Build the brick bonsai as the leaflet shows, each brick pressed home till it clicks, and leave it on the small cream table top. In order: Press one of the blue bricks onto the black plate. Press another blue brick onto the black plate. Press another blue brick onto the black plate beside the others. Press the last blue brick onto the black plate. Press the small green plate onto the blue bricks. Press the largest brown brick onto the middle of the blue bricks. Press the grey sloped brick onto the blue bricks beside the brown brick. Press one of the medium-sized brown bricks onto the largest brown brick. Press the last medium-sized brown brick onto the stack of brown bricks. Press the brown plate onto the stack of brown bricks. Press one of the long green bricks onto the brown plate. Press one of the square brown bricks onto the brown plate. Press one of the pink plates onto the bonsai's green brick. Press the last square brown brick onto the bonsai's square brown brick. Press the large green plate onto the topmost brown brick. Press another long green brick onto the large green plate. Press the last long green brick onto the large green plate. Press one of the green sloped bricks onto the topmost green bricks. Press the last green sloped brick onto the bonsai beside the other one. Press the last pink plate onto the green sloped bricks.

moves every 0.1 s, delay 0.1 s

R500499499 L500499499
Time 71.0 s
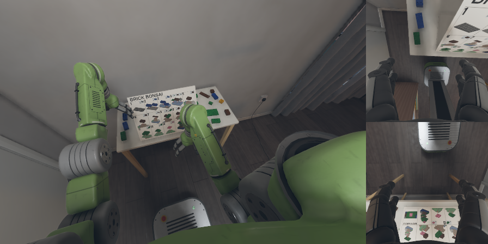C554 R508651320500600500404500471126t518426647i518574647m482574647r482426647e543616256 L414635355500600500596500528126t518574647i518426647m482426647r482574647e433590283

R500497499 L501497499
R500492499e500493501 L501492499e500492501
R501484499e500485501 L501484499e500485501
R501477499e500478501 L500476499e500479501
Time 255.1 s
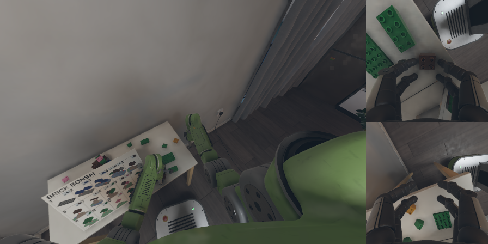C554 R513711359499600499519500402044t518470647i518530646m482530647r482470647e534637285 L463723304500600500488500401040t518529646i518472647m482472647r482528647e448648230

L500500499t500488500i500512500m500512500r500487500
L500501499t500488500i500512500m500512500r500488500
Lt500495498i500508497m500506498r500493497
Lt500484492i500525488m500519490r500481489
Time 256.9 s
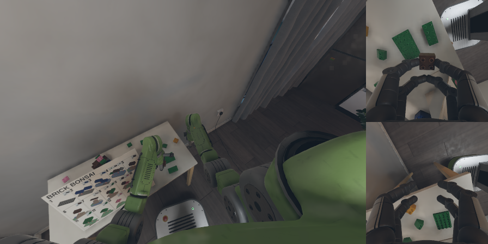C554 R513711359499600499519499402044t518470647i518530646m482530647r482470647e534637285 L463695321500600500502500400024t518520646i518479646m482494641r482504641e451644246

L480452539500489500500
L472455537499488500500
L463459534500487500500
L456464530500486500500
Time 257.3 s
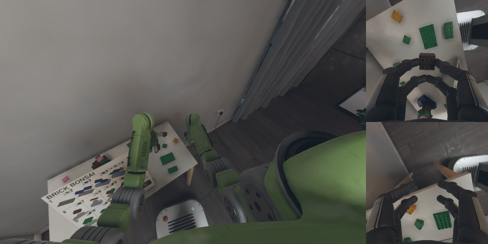C554 R513711358499600499519499402044t518470647i518530646m482530647r482470647e534637285 L452676338501600500519500402024t518520646i518479646m482494641r482504641e449636264

L448471523500486500500
L443478517500486501500
Re500501501 L438486510500486501500e476482516
L436491504500486501500
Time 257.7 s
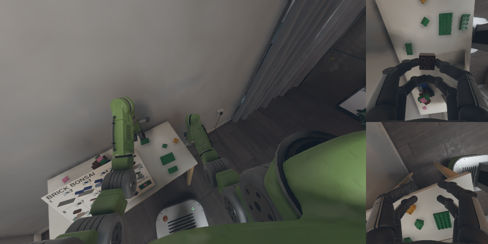C554 R513712358499600499519499402044t518470647i518530646m482530647r482470647e535638285 L428666346501600499540499408024t518520646i518479646m482494641r482504641e440628274

L436498496500486500500
L436504491501486501500
L438510485501487501500
L440513481500488501500
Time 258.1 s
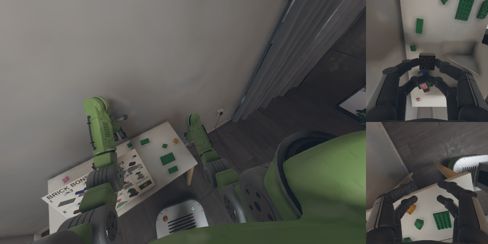C554 R513712358499600499519499402044t518470647i518530646m482530647r482470647e535638285 L401668343501600500557499418024t518520646i518479646m482494641r482504641e429626275

L443518475500488501500
L446521472500488501500
L451526467500488501500
L455528465500489501500
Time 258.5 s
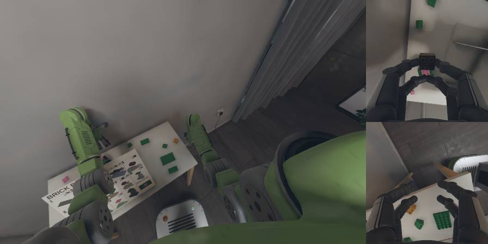C554 R513712358499600499519500402044t518470647i518530646m482530647r482470647e535638285 L378677332501600499571499430024t518520646i518479646m482494641r482504641e420629270

L464529464500490501500
L472526467501491501500
L482522472500493501500
L489516479500495501500
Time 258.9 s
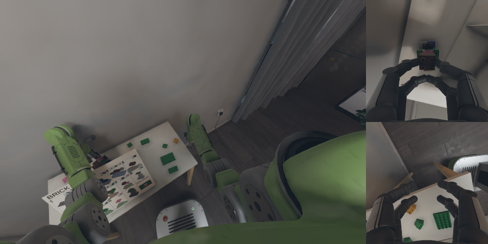C554 R513712358500600499519500402044t518470647i518530646m482530647r482470647e535638285 L365689319501600499580499440024t518520646i518479646m482494641r482504641e417633262

L495511486500497500500
L498507490500498500500
L499505493
L500503495500500501500
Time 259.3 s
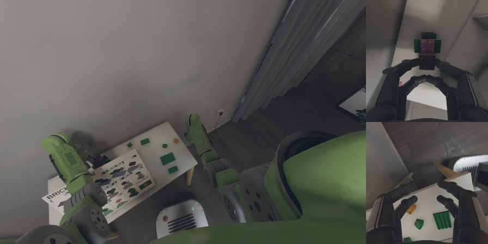C554 R513712358500600499519499402044t518470647i518530646m482530647r482470647e535638285 L363693314501600499582499442024t518520646i518479646m482494641r482504641e417634260

L500501498
hold
hold
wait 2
L502499499
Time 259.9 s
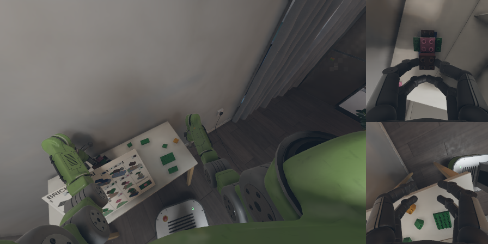C554 R513712358500600499519499402044t518470647i518530646m482530647r482470647e535638285 L362694314500600499582499442024t518520646i518479646m482494641r482504641e417634259

hold
L502499499
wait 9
L500500499
L499501498501499500500
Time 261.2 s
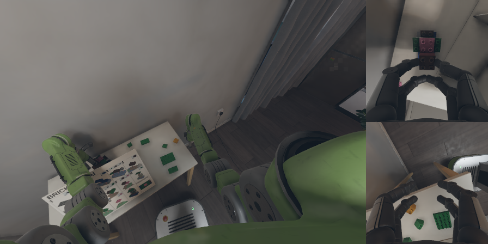C554 R513712358500600499519499402044t518470647i518530646m482530647r482470647e535638285 L363694314500600499582499442024t518520646i518479646m482494641r482504641e417634259

L500503498
L501504499
L501504500
L501504499
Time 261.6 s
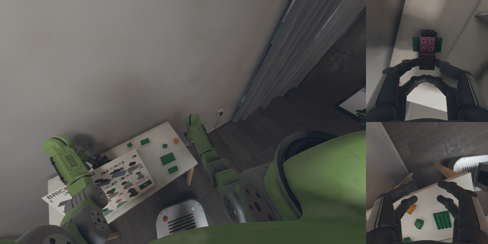C554 R513712358500600499519500402044t518470647i518530646m482530647r482470647e535638285 L362696314501600500582500443024t518520646i518479646m482494641r482504641e417635259

L502504498
L502505498
L503507497
L503509497
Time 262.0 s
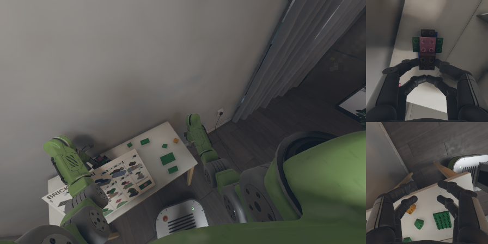C554 R513712359499600499519500402044t518470647i518530646m482530647r482470647e534638285 L362697314500600501582500443024t518520646i518479646m482494641r482504641e417635259

L503511496499500499500
L503511496
L504513496
L505515495
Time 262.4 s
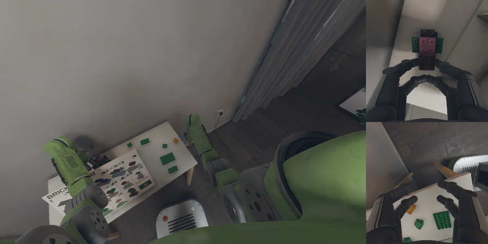C554 R513712359499600499519500402044t518470647i518530646m482530647r482470647e534638286 L362698314500600502582501443024t518519646i518479646m482494641r482504641e416635259

L505517495
L505519495
L499501500500500500500
hold
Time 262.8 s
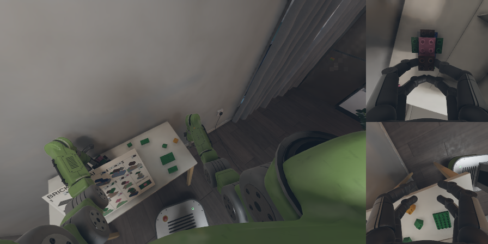C554 R512712359499600500519500402044t518470647i518530646m482530647r482470647e533638287 L362698315500600503582502443024t518518645i518478646m482494641r482504641e416636259

hold
hold
hold
hold
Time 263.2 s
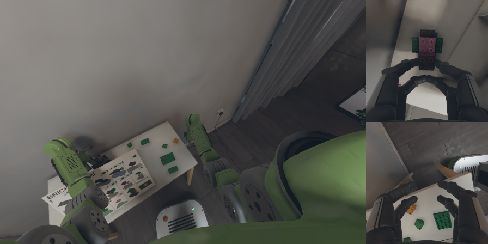C554 R513712358500600499519499402044t518470647i518530646m482530647r482470647e535638285 L362697314500600503582502443024t518519645i518478646m482494641r482504641e417635258

hold
L501502498
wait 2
Lt500485494i500524491m500513493r500487493
L501503498t499500500i500501500m500501500r500499500
Lt500501500i500499500m500499500r500501500
Lt500501500i500499500m500499500r500501500
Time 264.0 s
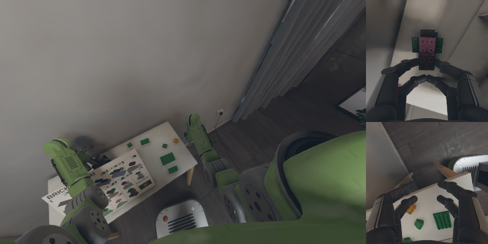C554 R513712359499600499519500402044t518470647i518530646m482530647r482470647e535638285 L362697314500600503582502443028t518521646i518477646m482493642r482506641e417635258

L501502498t500502500i500499500m500499500r500501500
L501499499t500503500i500499500m500498500r500502500
L501495499t500510501i500492500m500485503r500516503
L502491499i500491500m500482504r500519504
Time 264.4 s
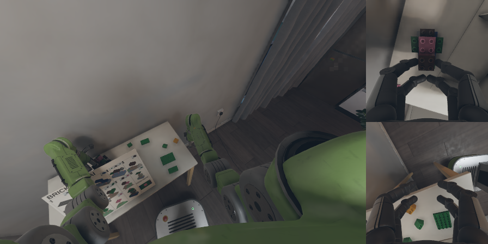C554 R513712358500600499519499402044t518470647i518530646m482530647r482470647e535638285 L362698314500600502582501443035t518525646i518474646m482489643r482510642e418636258

L502488499t500505501i500494500m500483504r500518504
L501486500i500499500m500490502r500512502
L500490500i500502500m500494501r500506501
Lr500504501
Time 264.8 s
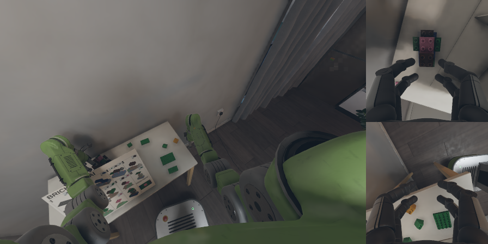C554 R513712358500600499519500402044t518470647i518530646m482530647r482470647e535638285 L362693314500600503582501443045t518530647i518468646m482472646r482528646e417635258

hold
hold
hold
L508494502t500497500i500503500m500503500r500497500
L516488506500501500500t500491500i500508500m500508500r500492500
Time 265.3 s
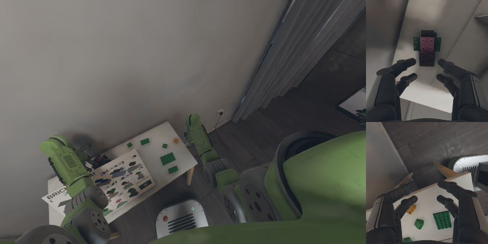C554 R513712358500600499519499402044t518470647i518530646m482530647r482470647e535638285 L363692314500600502582501443043t518529647i518470646m482471647r482529647e418635258

L526482512500507500500t500488500i500512500m500512500r500488500
L536478517499514500500t500492500i500508500m500507500r500492500
L544478521499522500500t500492498i500512497m500512497r500488497
L547481522499528500500t500498500i500502500m500502500r500498500
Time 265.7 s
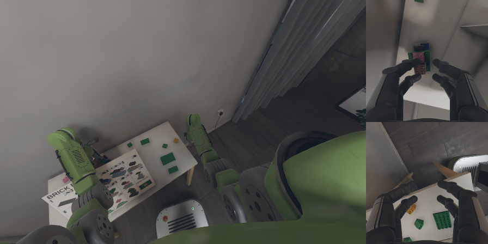C554 R513712358500600499519499402044t518470647i518530646m482530647r482470647e535638285 L377684321500600502570501428021t518518646i518481646m482481646r482518646e424635260

L546486523500532500500t500496499i500505499m500506499r500495499
L544491522500534500500t500488495i500517493m500517493r500483493
L543495521499535500500t500499500i500502500m500502500r500498500
L541497520499535500500t500504502i500497502m500495502r500504502
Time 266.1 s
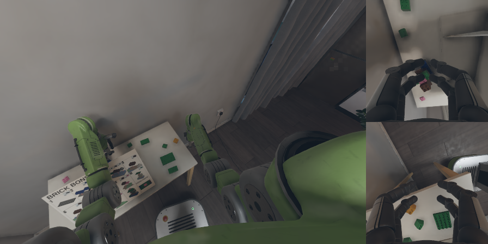C554 R513712358500600499519499402044t518470647i518530646m482530647r482470647e535638285 L396680331500600501527501404000t518509643i518493642m482493643r482507643e430635263

L539499518500536500500
L538500517500536499500
L538503515500536499500i500498501
L538504515500537499500
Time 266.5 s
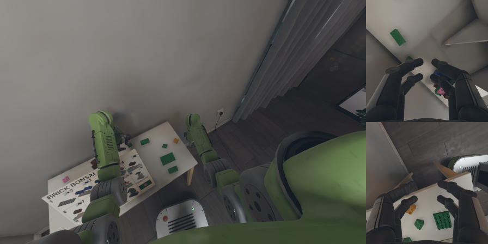C554 R513712358500600499519499402044t518470647i518530646m482530647r482470647e535638285 L412681338500600500474500403016t518517647i518484646m482484647r482516646e436633266

L536505513500537500500
L535506512500536500500
L535508510500537499500
L535509509500537499500
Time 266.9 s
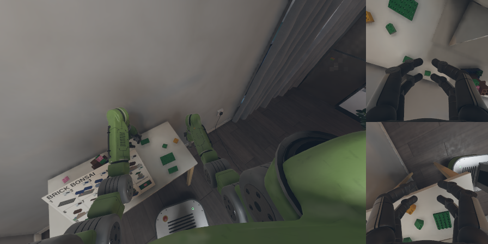C554 R513712358500600499519499402044t518470647i518530646m482530647r482470647e535638285 L428683344500600499428499431017t518517647i518484647m482483647r482516647e441633269

L534511507500537499500
L533511505501537499500
L533513502501537499500
L533514500501537500500
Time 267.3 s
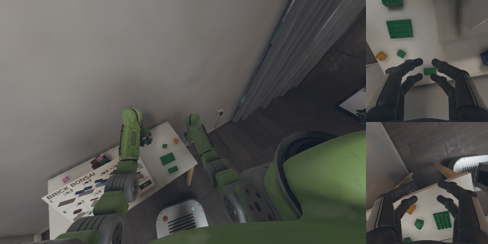C554 R513712358499600499519499402044t518470647i518530646m482530647r482470647e535638285 L442689347500600499402500479017t518517647i518484647m482483647r482516647e446633270

L532515498501537500500
L531517496500537499500
L530519493500537499500
L530521491501537499500
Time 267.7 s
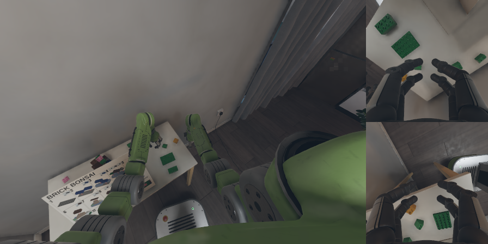C554 R513712358499600499519499402044t518470647i518530646m482530647r482470647e534638285 L456696346500600499406501534017t518517647i518484647m482483647r482516647e451634269

L528523487501536499500
L527524484500535500500
L523523483500532500500
L519520484501528499500
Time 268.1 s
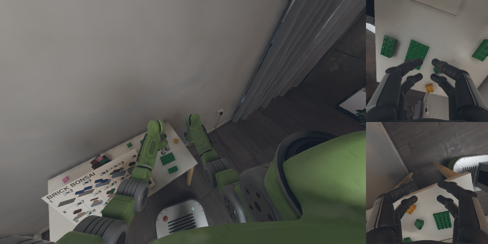C554 R513712358499600499519499402044t518470647i518530646m482530647r482470647e534638285 L467707340500600499435501576017t518517647i518484647m482483647r482516647e454636265

L513516486501521499500
L509513489500515499500
L505509492500509500500
L503506494500505500500
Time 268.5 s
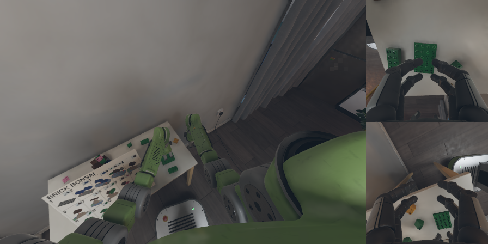C554 R513712358499600499519500402044t518470647i518530646m482530647r482470647e534638285 L472713336500600499456501590017t518517647i518484647m482483647r482516647e455638261

L502504495
L501503497
L501501498
hold
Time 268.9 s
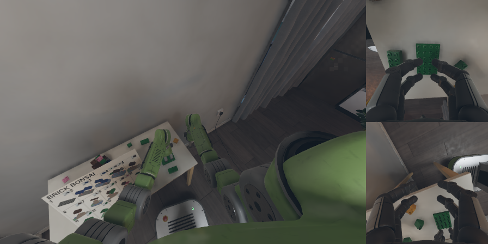C554 R513712358499600499519499402044t518470647i518530646m482530647r482470647e534638285 L472714334500600499457501590017t518517647i518484647m482483647r482516647e455639261

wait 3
L499500499
L498500499
hold
hold
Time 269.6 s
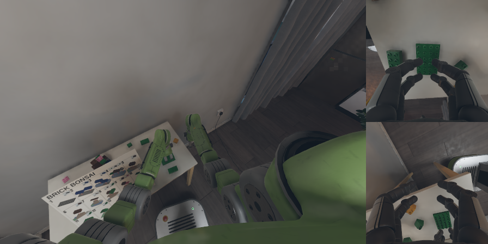C554 R513712358499600499519499402044t518470647i518530646m482530647r482470647e534638285 L472714334500600499457501590017t518517647i518484647m482483647r482516647e455639260

hold
L499505499
L498511499
L498515498
L499515498
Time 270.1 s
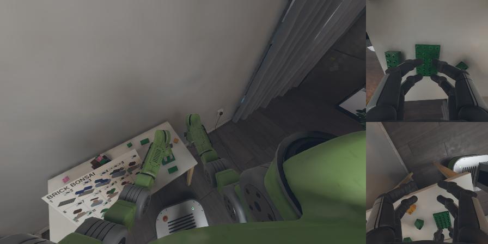C554 R513712358499600499519500402044t518470647i518530646m482530647r482470647e534638285 L472718334500600499457501590017t518517647i518484647m482483647r482516647e455639261

L500514499
L500512499
L500507499
hold
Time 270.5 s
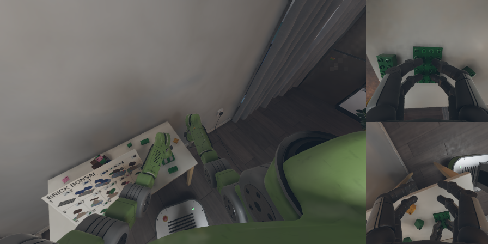C554 R513712358499600499519499402044t518470647i518530646m482530647r482470647e534638285 L472724334500600499457501590016t518517647i518484647m482483647r482516647e456639262

hold
Lt500497500i500503500m500503500r500497500
L499501499t500495500i500505500m500505500r500495500
Lt500495500i500505500
Lt500497500i500501500m500502500r500498500
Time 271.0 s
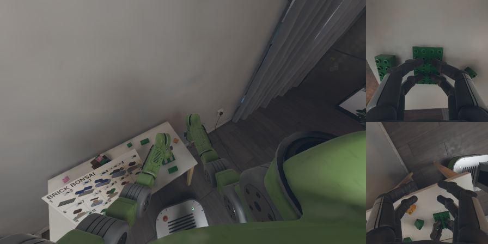C554 R513712358499600499519499402044t518470647i518530646m482530647r482470647e534638285 L471724334500600499457501590012t518514647i518485647m482486647r482513647e456639263

Lt500488495i500518492m500517493r500484493
Lt500478488i500532482m500530483r500470483
Lt500475486i500537478m500536478r500465478
Lt500478487i500535479m500534479r500466479
Lt500478488i500534480m500533480r500467480
Lt500479488m500533481r500468481
Li500533481
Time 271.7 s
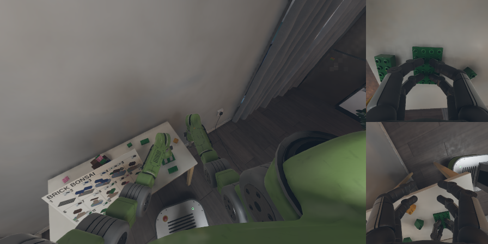C554 R513712359499600499519500402044t518470647i518530646m482530647r482470647e534638285 L471724335500600499457501590009t518511646i518486647m482486647r482513647e456639263

hold
L500500499
L499492500
L497480502
L490466510501498500500t501484492i500526487m500524487r500476487
L483456516500496500500i500527486m500525487r500475487
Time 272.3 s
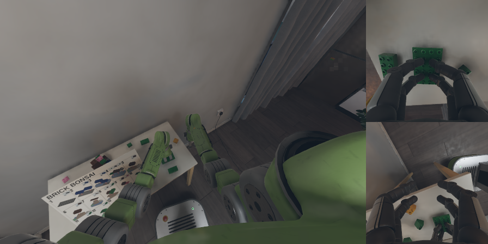C554 R513712358499600499519499402044t518470647i518530646m482530647r482470647e534638285 L470716336500600499456501590009t518511646i518486647m482487647r482512647e455638262

L472452520499494500500t501482491i500530484m500528485r500472485
L462452520499493500500t501480489i500532481m500530482r500470482
L452456516500493500500t501479488i500534480m500532481r500468481
L446461511500492500500
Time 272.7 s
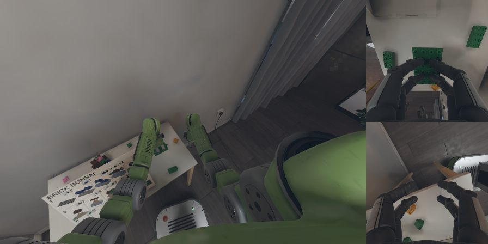C554 R513712358499600499519499402044t518470647i518530646m482530647r482470647e534638285 L455696344501600499448501585009t518511646i518486647m482487647r482512647e450634267

L441467503499492500500
L439471497499492501500
L438476491499492501500
L437480488500493501500
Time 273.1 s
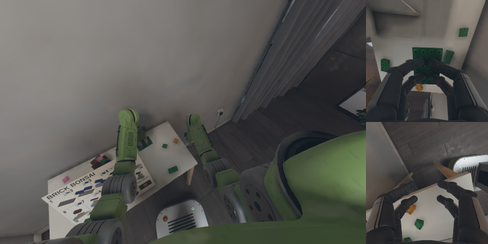C554 R513712358499600499519499402044t518470647i518530646m482530647r482470647e535638285 L429684344501600499438502578009t518511646i518486647m482487647r482512647e441630269

L436485483499493501500
L437489479499492500500
L437494476499492500500
L438497475500493501500
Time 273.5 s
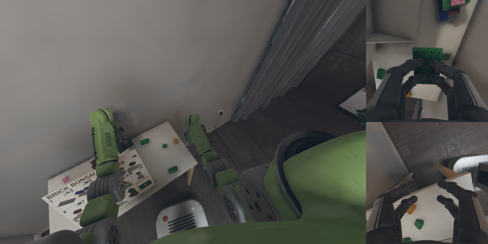C554 R513712358499600499519499402044t518470647i518530646m482530647r482470647e535638285 L402679336502600498430502571009t518511646i518486647m482487647r482512647e431628267

L440501472500493501500t501481490i500531483m500529483r500471483
L442506471500492501500t501479488i500534480m500532481r500468481
L448510472499492501500
L454512474499493501500
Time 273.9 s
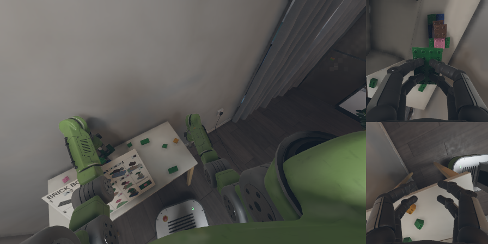C554 R513712358499600499519500402044t518470647i518530646m482530647r482470647e535638285 L378682325502600498422502563009t518511646i518486647m482487647r482512647e422628264

L466513479500495501500
L476512485500496501500
L486509490500497501500
L491506494t501484492i500527486m500525487r500475487
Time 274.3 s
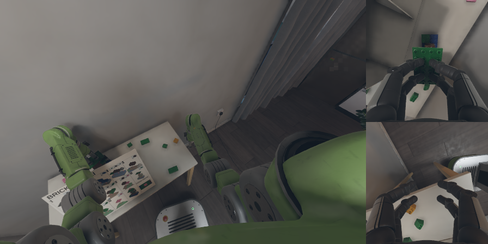C554 R513712358500600499519500402044t518470647i518530646m482530647r482470647e535638285 L366687318502600498418502557009t518511646i518486647m482487647r482512647e417628262

L496505496500499501500t501485493i500526488m500524488r500476488
L498503497
Li500526487
hold
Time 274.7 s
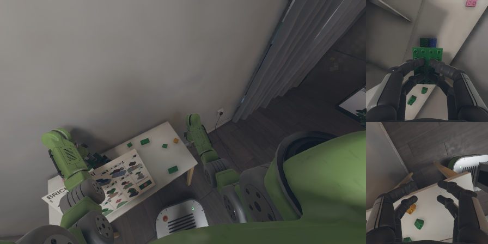C554 R513712358500600499519499402044t518470647i518530646m482530647r482470647e535638285 L364689317501600498418502557009t518511646i518486647m482487647r482512647e416628262

hold
Li500524488m500522489r500477489
hold
L502499500
hold
L502499499
Lt501486493r500478489
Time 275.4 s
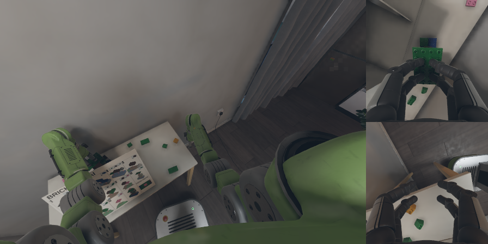C554 R513712358500600499519499402044t518470647i518530646m482530647r482470647e535638285 L365689317501600498418502557009t518511646i518486647m482487647r482512647e417628262

hold
hold
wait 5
L500500500499500501500
L499501500
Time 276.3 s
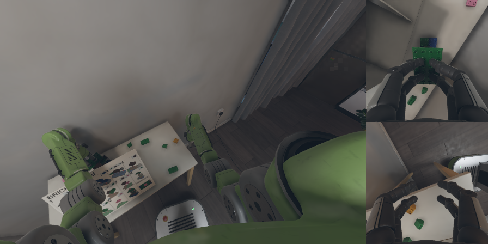C554 R513712358500600499519499402044t518470647i518530646m482530647r482470647e535638285 L364689317501600498418502557009t518511646i518486647m482487647r482512647e417628262

L500502499
L501504499
L501505499
L501504499
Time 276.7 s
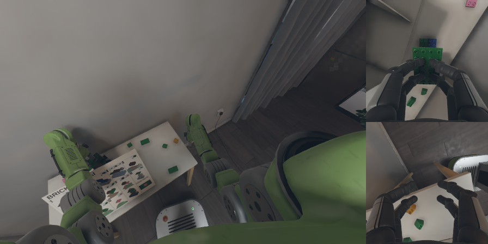C554 R513712358500600499519499402044t518470647i518530646m482530647r482470647e535638285 L364691317500600497418502557009t518511646i518486647m482487647r482512647e416629262

L502505498t500485493i500526487m500524488r500476488
L503507497t500483491i500529484m500527485r500473485
L503509497500500500500t500481490i500531482m500529483r500471483
L503511497t500480489i500533481m500530482r500469482
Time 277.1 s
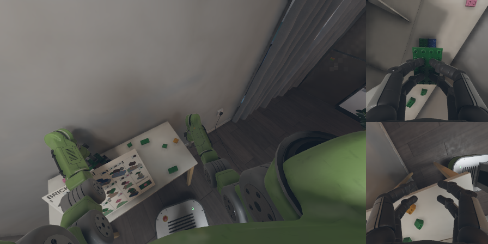C554 R513712359499600499519500402044t518470647i518530646m482530647r482470647e534638285 L364691318499600498418501557009t518511646i518486647m482487647r482513647e416629262

L504511496t500479489m500531482
L504513496t500478488i500534480m500532481r500468481
L504516495r500467480
L505518495
